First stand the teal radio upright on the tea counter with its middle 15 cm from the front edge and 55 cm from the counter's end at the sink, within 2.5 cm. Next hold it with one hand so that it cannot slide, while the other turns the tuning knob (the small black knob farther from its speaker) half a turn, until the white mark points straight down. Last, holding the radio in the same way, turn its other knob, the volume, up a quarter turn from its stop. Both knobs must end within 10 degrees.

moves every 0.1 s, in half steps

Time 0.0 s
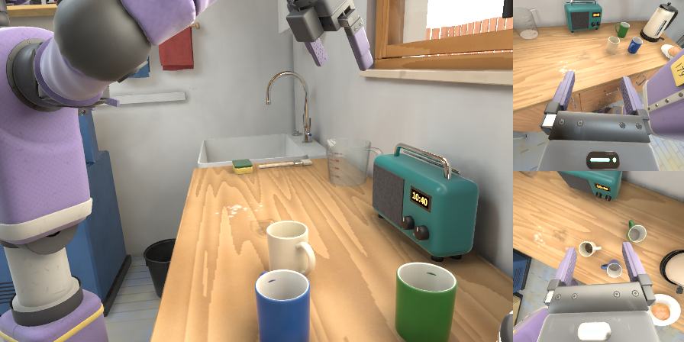C516 R530502378544580540556510418068e465492339 L414518466591526466466498406068e318516466

R497498499 L497500499
R497504499 L497504499
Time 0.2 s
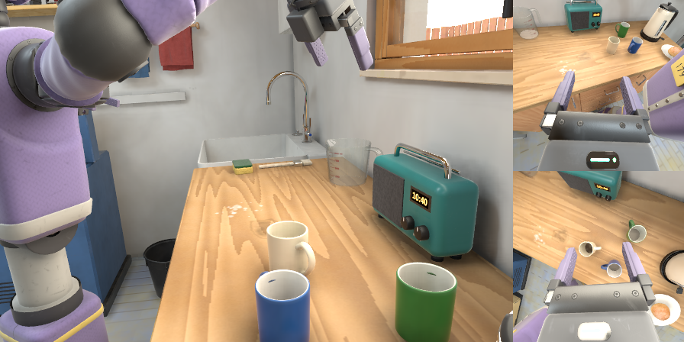C516 R530502378544581540556510418068e465492339 L414518466591526466466498406068e318516466

R496518500e486492498 L496518500e500516500
R496534500e479494497 L496536500e498530501
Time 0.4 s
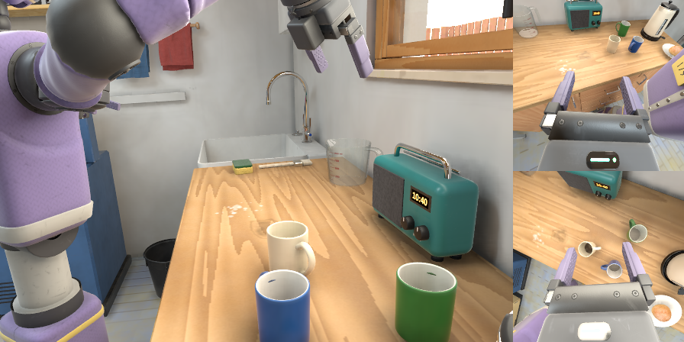C516 R530505378544581539556510418068e464491338 L414521466591526466466498406068e318518466

R496544500e482506500 L495546498e498538501
R497546499e486514503 L496548497e498540501
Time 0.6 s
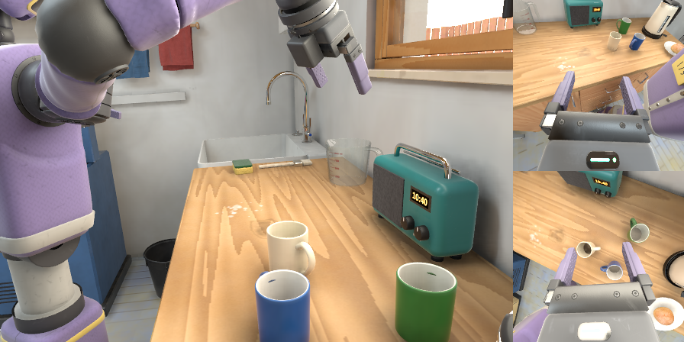C516 R530509378544581539556509418068e462492338 L413525466591526466466498406068e317522466

R496544497e488518504 L497544499e499540503
R496538497e491520505 L497538499e499536503
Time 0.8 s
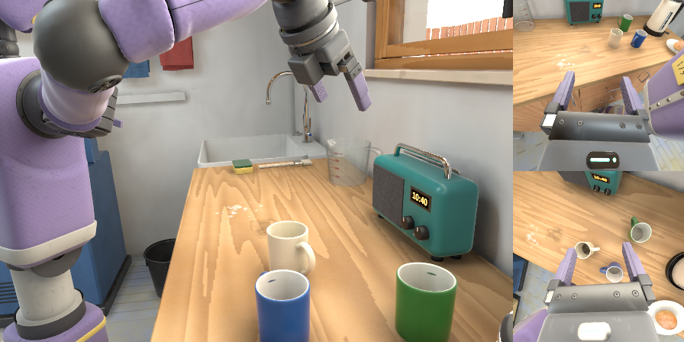C516 R530516378544581540556510418068e460494339 L414532466591526466466498406068e317527466

R496526497e493514508 L495526498e499530503
Re495502507 L495512498e499516503
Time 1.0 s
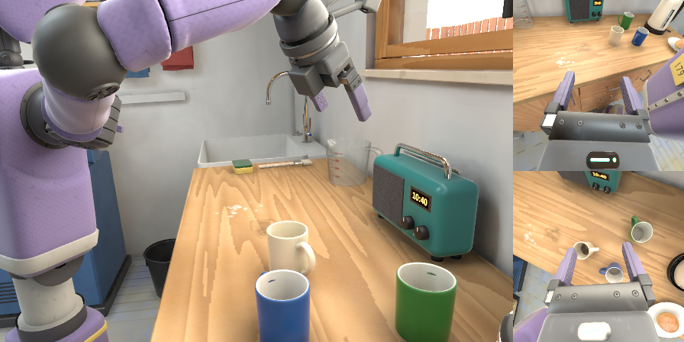C516 R530518378544581540556510418068e459496339 L413534466591526466466498406068e317530466

hold
hold
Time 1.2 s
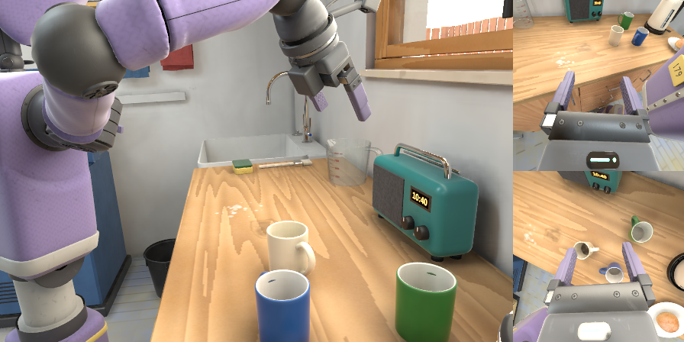C516 R530518378544581540556510418068e459495340 L413534466591526466466498406068e317530466

hold
L497500499
R498500501500500500497
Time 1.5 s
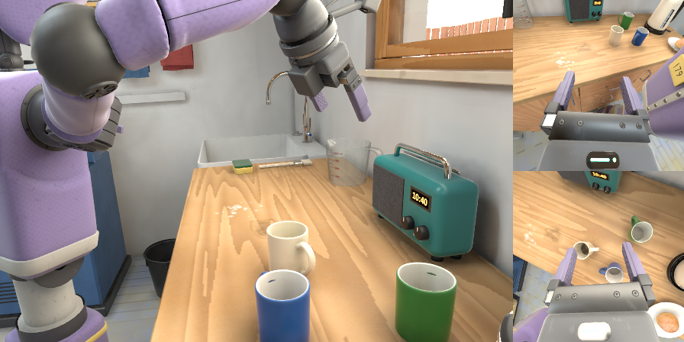C516 R530518378544581540556510418068e459495340 L413534466591526466466498406068e317530466

R504504507498496496500
R514508515494492492487
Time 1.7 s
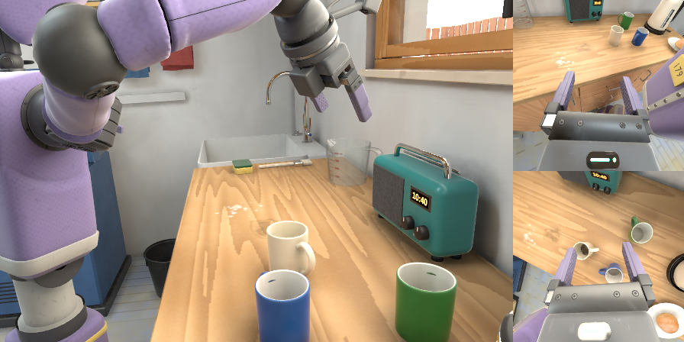C516 R531519378544580540557508419067e460495340 L413534466591526466466498406068e317530466

R528516529489486488500
R543522541486480480488
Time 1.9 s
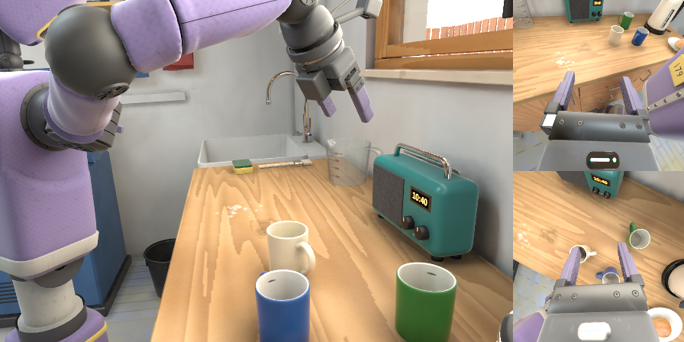C516 R534520381546580539562503421055e463496341 L413534466591526466466498406068e317530466

R554528553480476474500
R559532560477474471487
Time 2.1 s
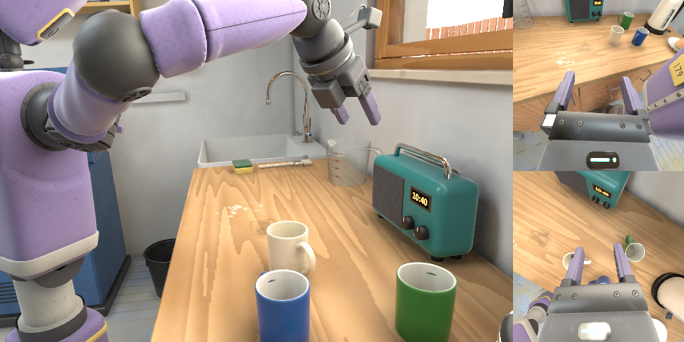C516 R539523386549579538567495426043e468497344 L413534466591526466466498406068e317530466

R561534563475472468500
R560534566476472465494
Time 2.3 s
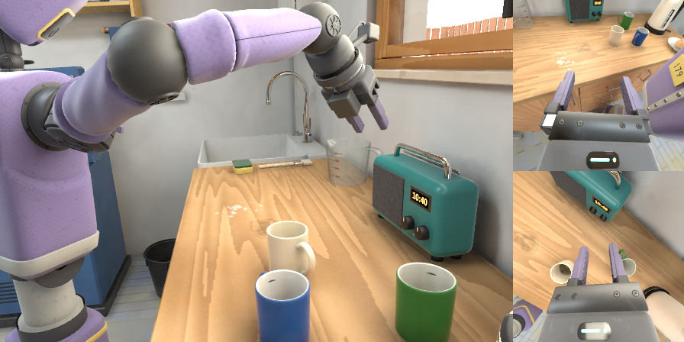C516 R548528395555576536574476437030e474499349 L414534466591526466466498406068e317530466

R557534565475472463500
R557532563472474463500
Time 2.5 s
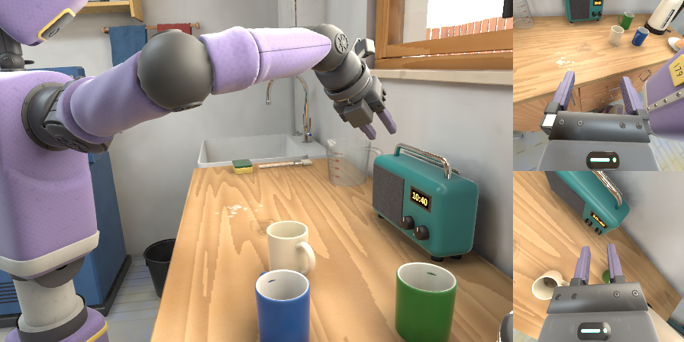C516 R554532402561572535576461448024e479502354 L414534466591526466466498406068e317530466

R553530561471474461500
R550530560472476458500
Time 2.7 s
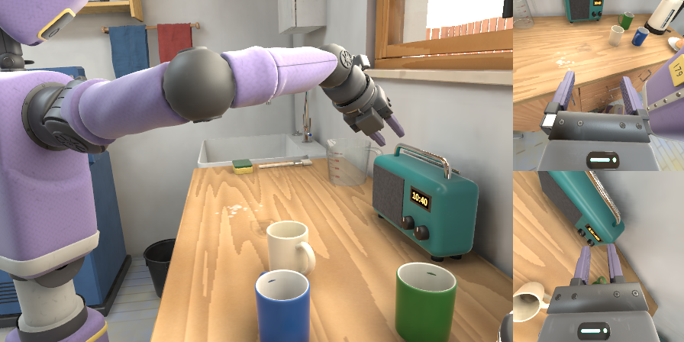C516 R561535409567566533574445461024e484506359 L414534466591526466466498406068e317530466

R546526555472478458500
R541524551471480461500
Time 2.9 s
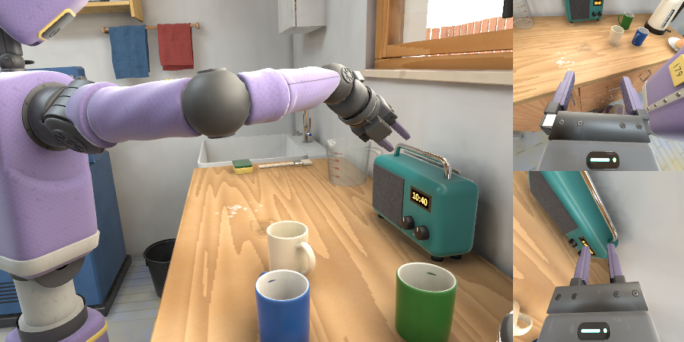C516 R566539415574559533567431474024e488513364 L414534466591526466466498406068e317530466

R537520546471484461500
R532516542472486463500
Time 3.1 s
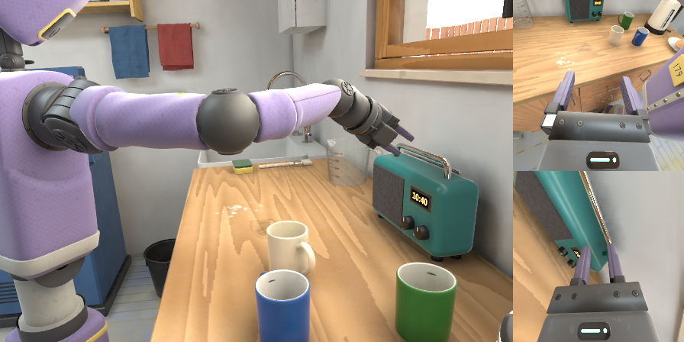C516 R570541420578554532560422483024e490519369 L414534466591526466466498406068e317530466

R529512535474488466500
R523510529478490471500
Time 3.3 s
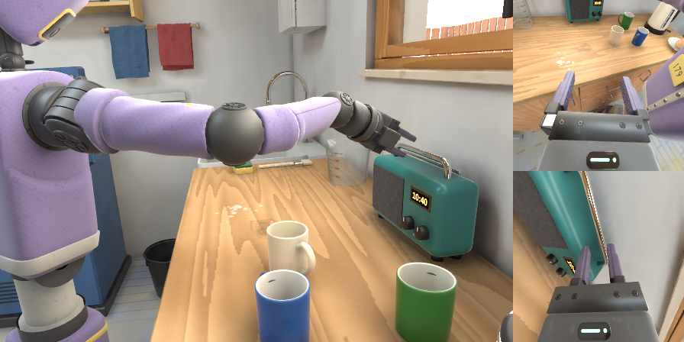C516 R574543425584544531547412497024e491524374 L414534466591526466466498406068e317530466

R514506520485494479500
R505504511489498488500
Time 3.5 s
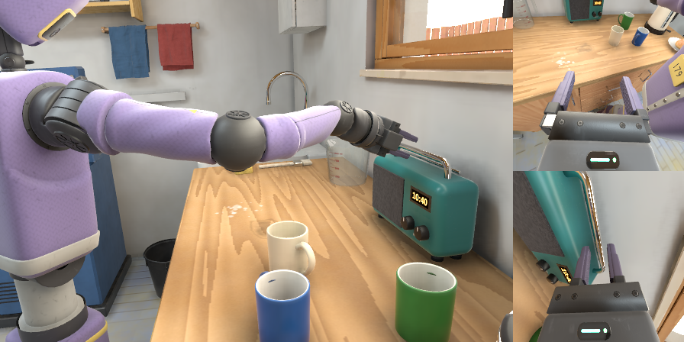C516 R577544428587539530540408504024e492526377 L414534466591526466466498406068e317530466

R500500504495498494500
hold
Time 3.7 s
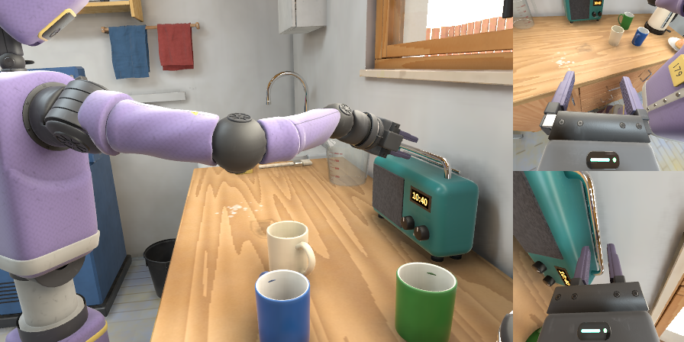C516 R577545428588538530538408506024e492527378 L414534466591526466466498406068e317530466

hold
hold
hold
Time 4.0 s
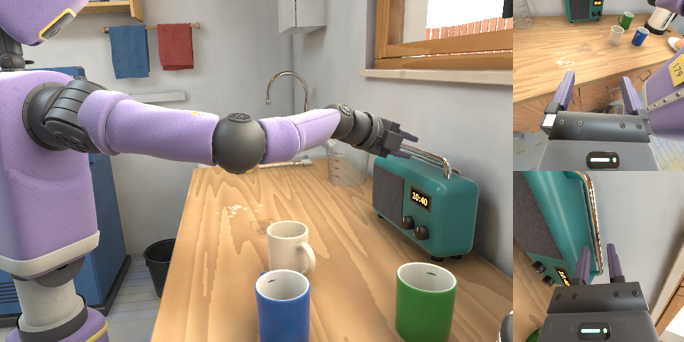C516 R577545428588538530538408506024e492527378 L414534466591526466466498406068e317530466

R494496496
hold
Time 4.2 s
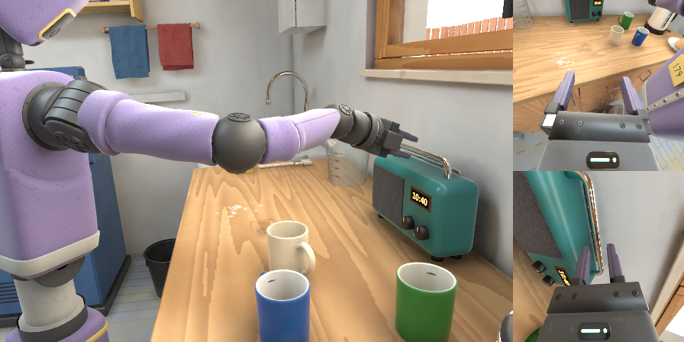C516 R577544428588538530538408506024e492527378 L414534466591526466466498406068e317530466

R494496496
hold
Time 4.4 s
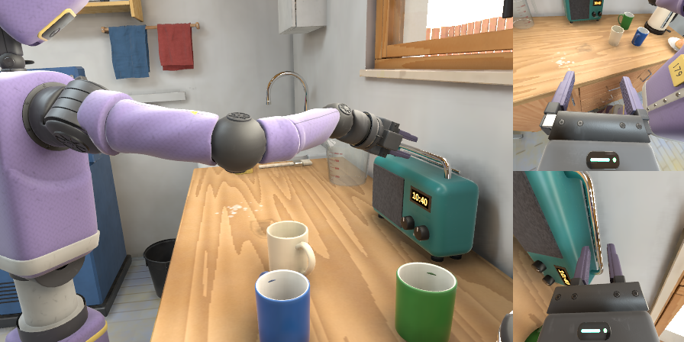C516 R577544428588538530538408506024e492527377 L414534466591526466466498406068e317530466

hold
R502500499
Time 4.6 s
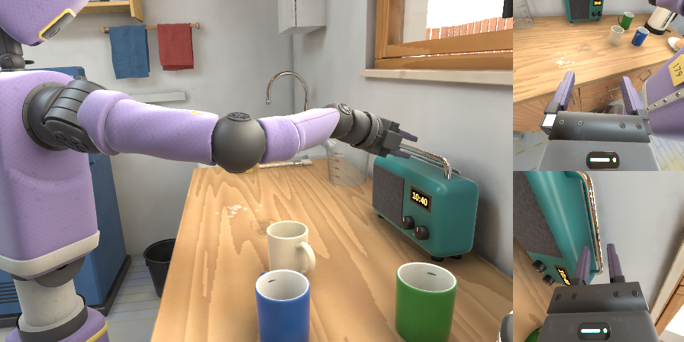C516 R577544428588538530538408506024e492527377 L414534466591526466466498406068e317530466

R508504503502502499500
R516508505
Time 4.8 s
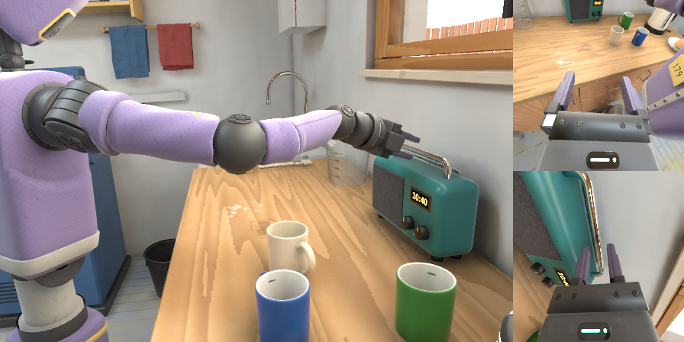C516 R578545428588537530538407506024e492528379 L414534466591526466466498406068e317530466

R524510508
R527512509
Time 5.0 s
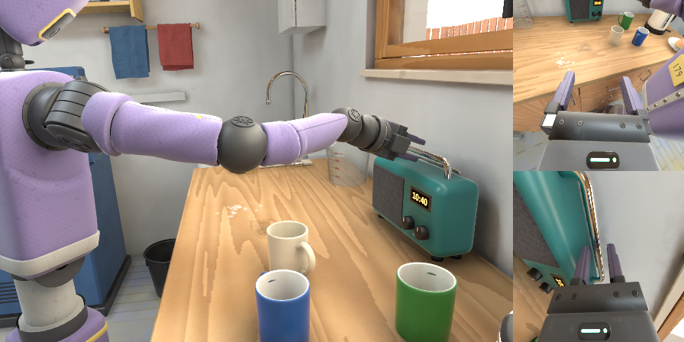C516 R582547429588537530538407505024e492529384 L414534466591526466466498406068e317530466

R522510509
R514506506
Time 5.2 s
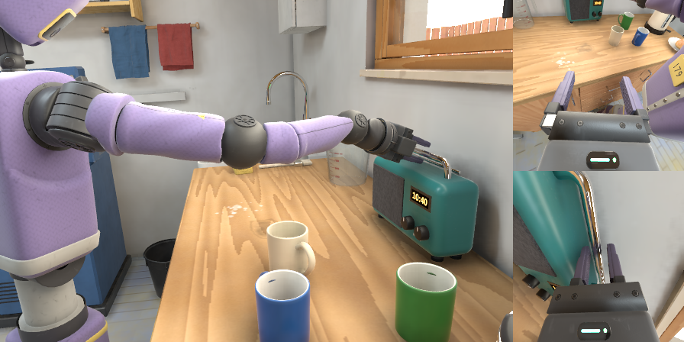C516 R585548431588537530538407505024e493529390 L414534466591526466466498406068e317530466

R508502503
hold
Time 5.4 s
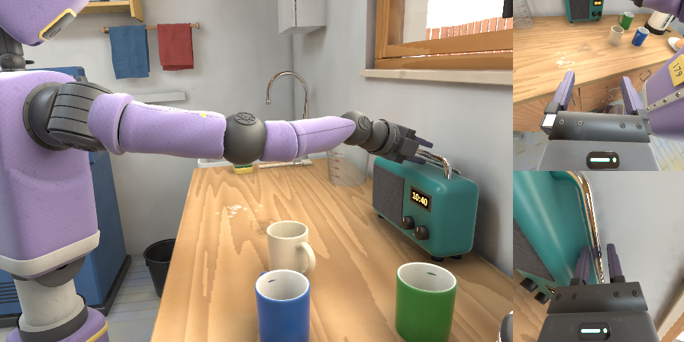C516 R586549431588537530537407505024e493528394 L414534466591526466466498406068e317530466

hold
hold
R495498498500500500476
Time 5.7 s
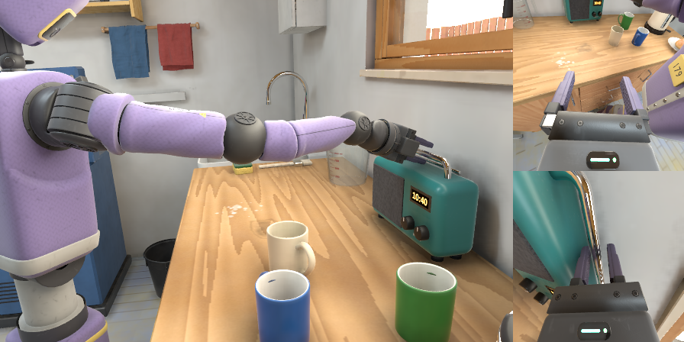C516 R586549431588537530537407505024e493528394 L414534466591526466466498406068e317530466

hold
hold
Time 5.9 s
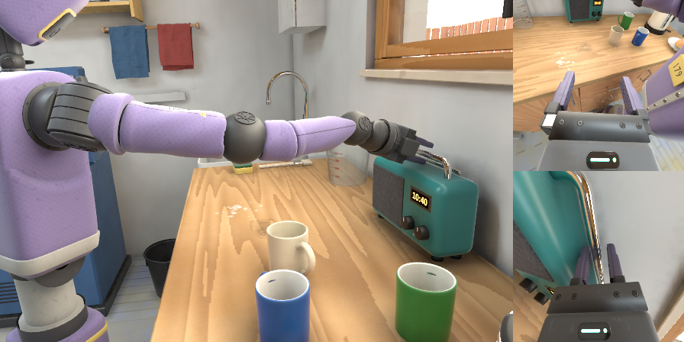C516 R586549431588537530537407505020e493528395 L414534466591526466466498406068e317530466

hold
hold
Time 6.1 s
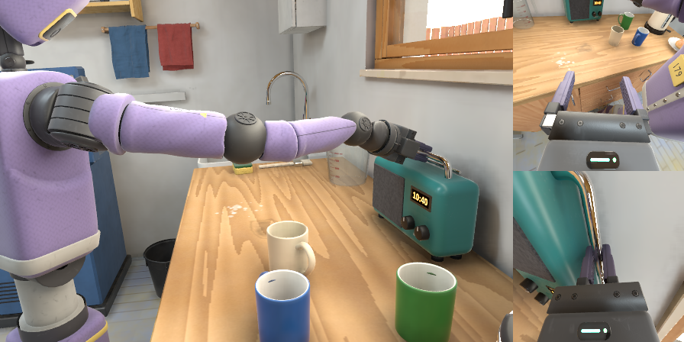C516 R586549431588538530538408506012e493528395 L414534466591526466466498406068e317530466

hold
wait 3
R492494497
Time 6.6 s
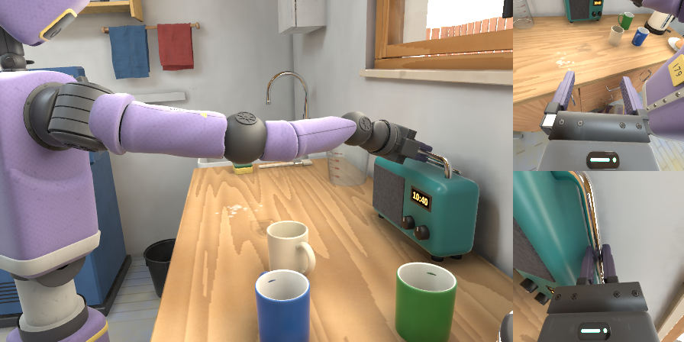C516 R587549431588538530538408505012e493528394 L414534466591526466466498406068e317530466

R489492496
hold
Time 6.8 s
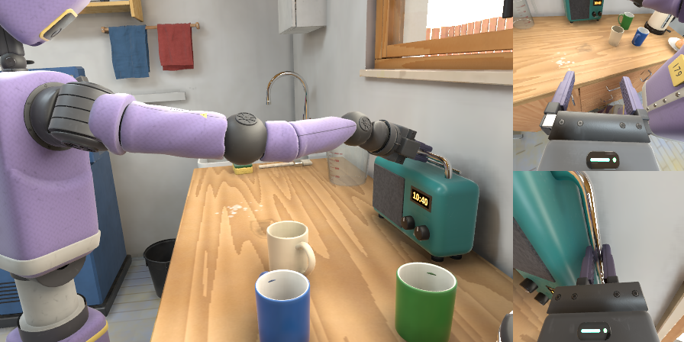C516 R586549431588538530538408505012e493529393 L414534466590526466466498406068e317530466

R490492498
hold
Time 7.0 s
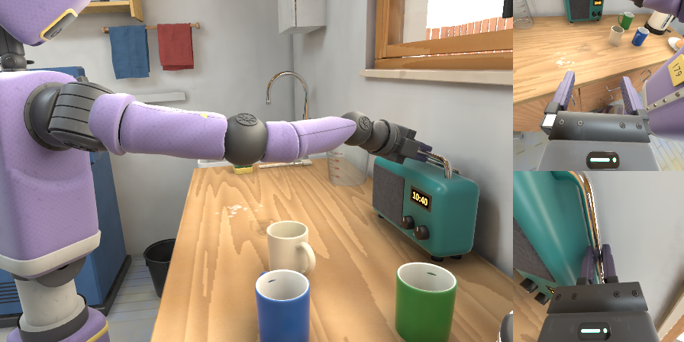C516 R586549431588537530538408505012e493529393 L414534466590526466466498406068e317530466

hold
R492490497
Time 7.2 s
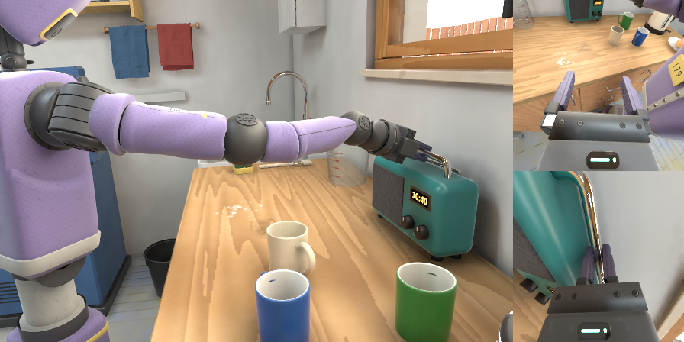C516 R586549431588537530538407505012e493529393 L414534466590526466466498406068e317530466

R492486497
R490478498
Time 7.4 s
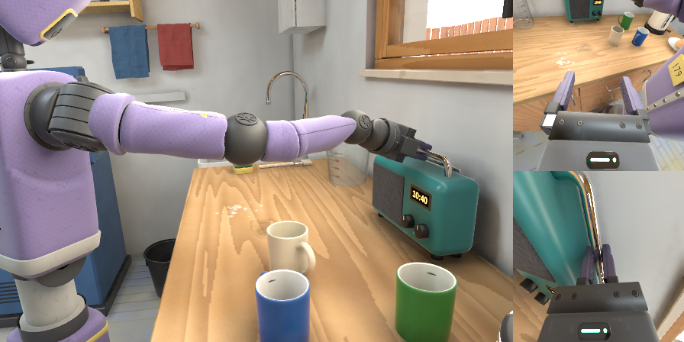C516 R586548431588538530538408505012e493528393 L414534466591526466466498406068e317530466

R487474500
R477472507502502499500
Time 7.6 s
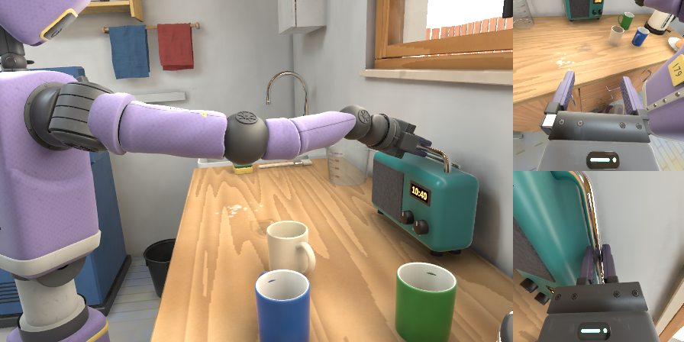C516 R586546431588538530538408506012e493528392 L414534466590526466466498406068e317530466

R462472514502504499500
R445476523499506498500
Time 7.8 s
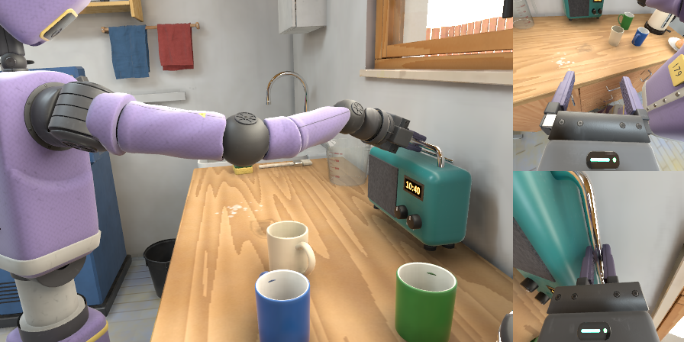C516 R582543433588538528539408504012e493528388 L414534466590526466466498406068e317530466

R433482532499508498500
R424486536501508497500
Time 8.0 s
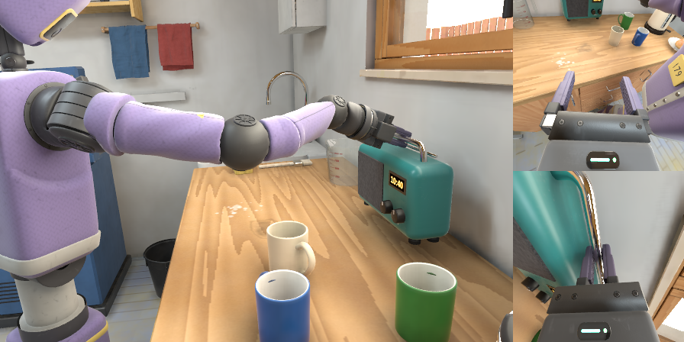C516 R575542436589538525539408504012e492528385 L414534466590526466466498406068e317530466

R421488538501510497500e499502498
R421488538502510499500e504488507 L494502496496500497500
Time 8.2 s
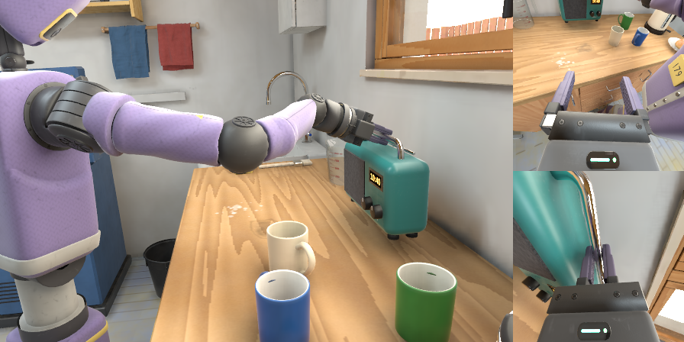C516 R567541440590538521538408502012e492529384 L414534466590526466466498406068e317530466

R421490538502508499500e506476512 L497508495490498498495
R421492533501510497500e506472517 L503516492483498497500
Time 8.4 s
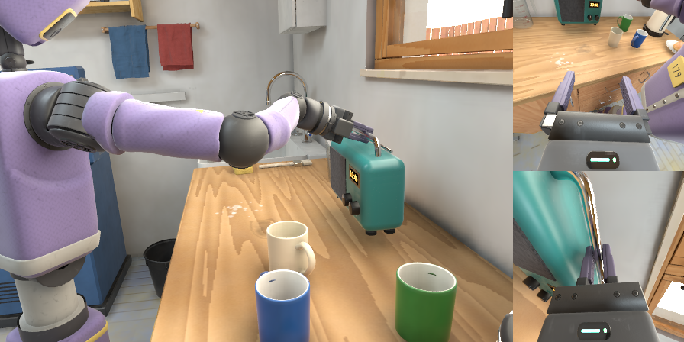C516 R558540445591538518538408500012e493526384 L414535465591524466466495406068e317531466

R421492529499510498500e505476524 L507522487476498497490
R418492528500510500500e504486534 L512528487470498495500
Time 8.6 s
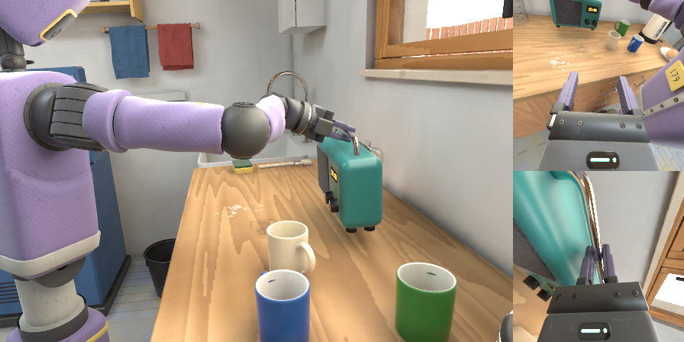C516 R550540448592538514538408499012e493523386 L416538464591520464467487407058e318535465

R417494526502510499500e502494539 L513530487466496495496
R416496524501510497500e500498545 L517532485465496497500
